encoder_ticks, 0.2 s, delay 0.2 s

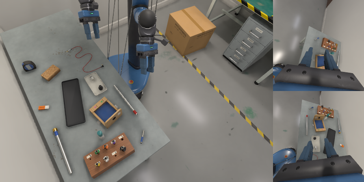R joints -49 8 115 6 -80 134, 405 193 333, 37 57 -73, 90 -4 42, 40. L joints 50 -7 132 0 -84 -140, 352 537 331, 42 51 -75, 90 -12 43, 40. Torso joints 845. Base. Camera 726 819 977, -35 -32 -88, -72 70 3
1487,2138,3357,2111,1132,3578,40,2616,1974,3550,2047,1090,460,40,845,0,0,2048

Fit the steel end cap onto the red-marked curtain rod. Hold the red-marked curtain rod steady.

1482,2141,3354,2107,1132,3581,40,2622,1976,3546,2052,1091,456,40,845,8,-62,2041
